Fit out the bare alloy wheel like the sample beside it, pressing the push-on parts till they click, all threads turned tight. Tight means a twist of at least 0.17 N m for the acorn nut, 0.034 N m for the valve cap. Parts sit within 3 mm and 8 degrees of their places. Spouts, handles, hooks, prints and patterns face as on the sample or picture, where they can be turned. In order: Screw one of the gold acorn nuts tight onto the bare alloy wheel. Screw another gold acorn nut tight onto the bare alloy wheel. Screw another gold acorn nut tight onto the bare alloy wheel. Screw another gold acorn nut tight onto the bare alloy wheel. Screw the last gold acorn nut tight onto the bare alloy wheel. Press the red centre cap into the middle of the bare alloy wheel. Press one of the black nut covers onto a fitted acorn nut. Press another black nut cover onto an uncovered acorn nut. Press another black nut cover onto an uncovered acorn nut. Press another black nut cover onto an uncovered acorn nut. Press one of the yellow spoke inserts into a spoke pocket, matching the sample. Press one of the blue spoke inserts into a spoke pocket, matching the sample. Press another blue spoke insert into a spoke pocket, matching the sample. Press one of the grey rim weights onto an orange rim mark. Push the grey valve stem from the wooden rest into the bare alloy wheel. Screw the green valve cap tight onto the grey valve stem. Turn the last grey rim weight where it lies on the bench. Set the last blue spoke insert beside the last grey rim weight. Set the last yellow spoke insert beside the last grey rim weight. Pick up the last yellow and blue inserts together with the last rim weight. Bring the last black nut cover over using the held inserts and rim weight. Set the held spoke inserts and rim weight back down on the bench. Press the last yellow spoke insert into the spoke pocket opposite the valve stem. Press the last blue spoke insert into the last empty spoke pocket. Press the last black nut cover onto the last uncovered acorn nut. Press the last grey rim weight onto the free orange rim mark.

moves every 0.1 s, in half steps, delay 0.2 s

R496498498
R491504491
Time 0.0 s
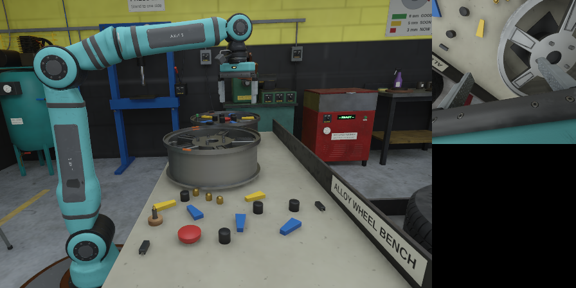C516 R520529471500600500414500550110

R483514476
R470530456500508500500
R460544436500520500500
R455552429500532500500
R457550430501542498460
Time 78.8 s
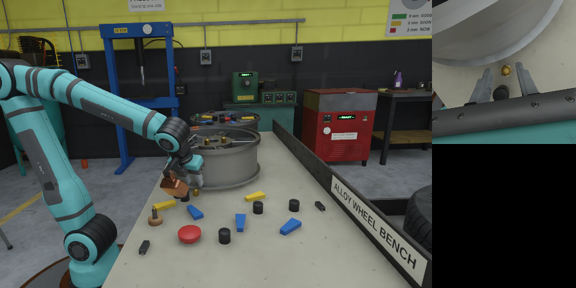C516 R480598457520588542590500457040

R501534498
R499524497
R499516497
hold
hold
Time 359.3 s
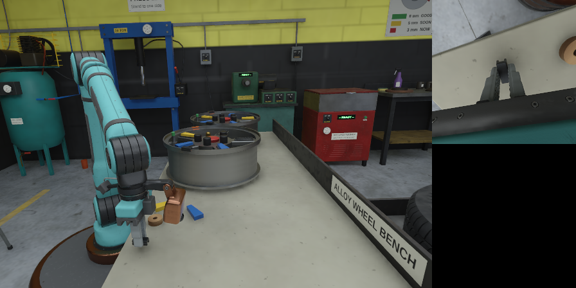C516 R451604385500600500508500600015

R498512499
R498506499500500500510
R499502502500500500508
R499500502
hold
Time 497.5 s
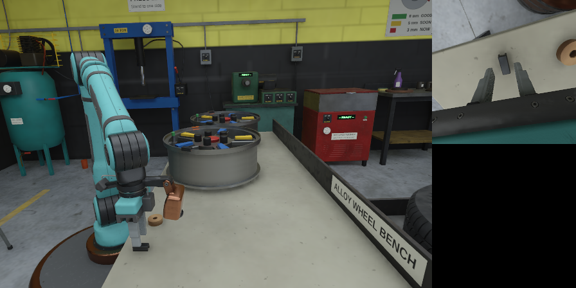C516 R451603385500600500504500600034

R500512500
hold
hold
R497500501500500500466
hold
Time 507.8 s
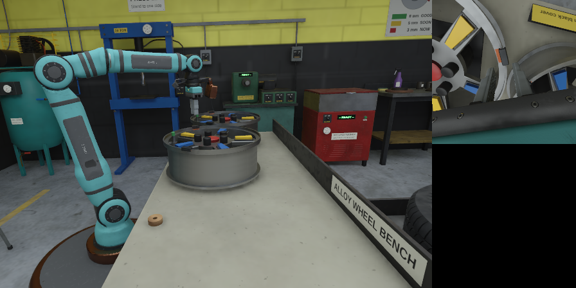C516 R474550558500600500458500591040

R498456499
R498474499
hold
hold
hold
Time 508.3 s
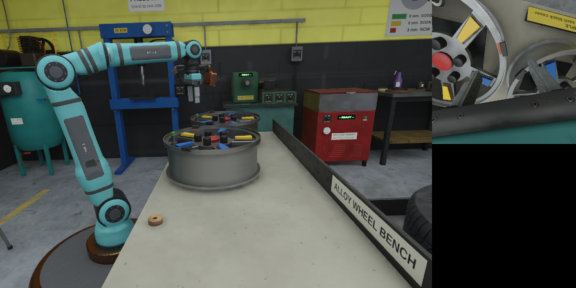C516 R474537558500600500458500591080

hold
hold
hold
hold
hold
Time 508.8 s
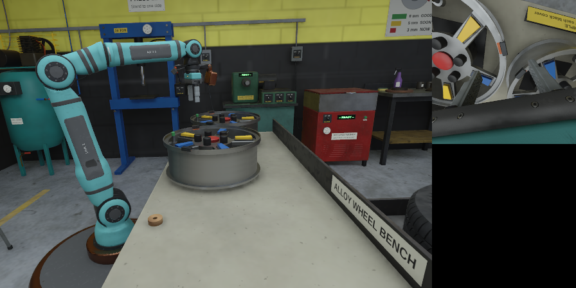C516 R474537558500600500458500591080

hold
hold
hold
hold
hold
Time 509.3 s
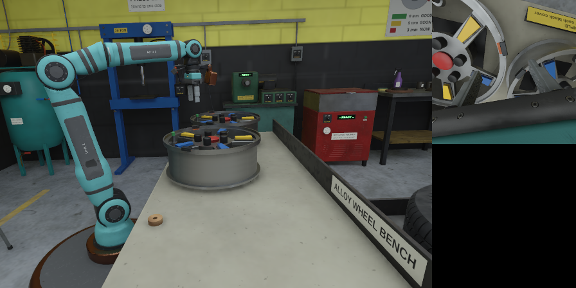C516 R474537558500600500458500591080

done
